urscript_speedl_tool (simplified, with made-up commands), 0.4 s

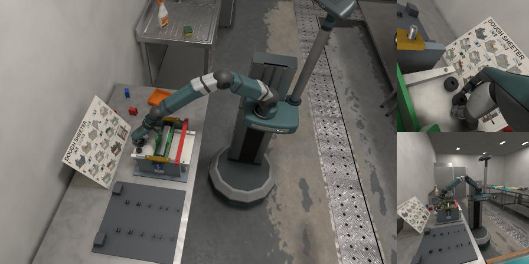R -286 1186 792, 0 100 2, -96 0 -29, 13, tips 15 27 124, 16 67 125, 7 45 63. Base. Camera 1305, 2 80 59, 100 -2 0

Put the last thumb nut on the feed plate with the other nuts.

speedl(in_tool([0.000, 0.000, 0.000, 0.00, 0.00, 0.00]), a=5)
rq_move(205)
set_thumb([-0.006, -0.047, 0.010])
set_index([-0.003, 0.046, 0.010])
set_middle([0.000, 0.000, 0.000])
set_base([0.000, 0.000, 0.000])
